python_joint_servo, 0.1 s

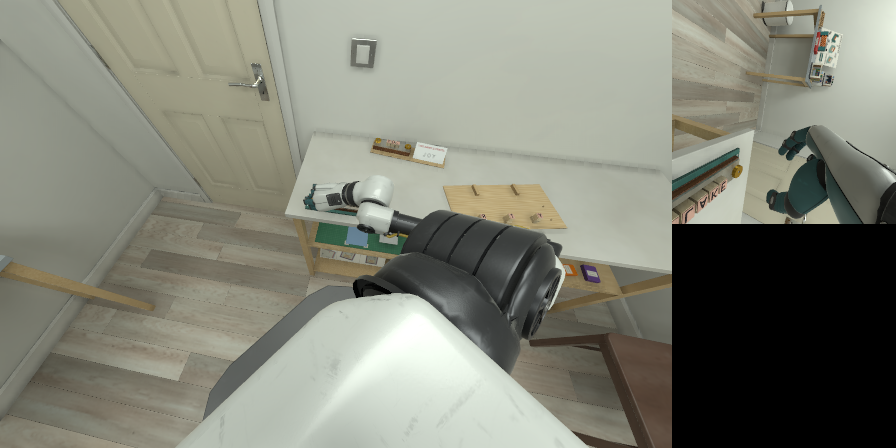R joints -30 48 129 27 -30 -55, 398 -322 149, 73 -32 -60, 35 93 -7, 51, tips 15 14 124, 24 79 125, 6 80 125, -10 40 66, -22 39 59. Torso joints 420. Base. Head -43 58. Camera 41 -53 708, 38 -35 -85, -68 -73 0
arm.servo_j([-0.531, 0.833, 2.254, 0.479, -0.528, -0.961])
arm.gripper.move(0.051)
arm.move_thumb(0.015, 0.014, 0.124)
arm.move_index(0.024, 0.079, 0.125)
arm.move_middle(0.006, 0.080, 0.125)
arm.move_ring(-0.010, 0.040, 0.066)
arm.move_little(-0.022, 0.039, 0.059)
torso.move(0.420)
base.move(0.000, 0.000, 0.000)
head.move(-0.746, 1.018)

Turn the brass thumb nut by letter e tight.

arm.servo_j([-0.630, 0.934, 2.257, 0.414, -0.380, -0.883])
arm.move_little(-0.022, 0.040, 0.059)
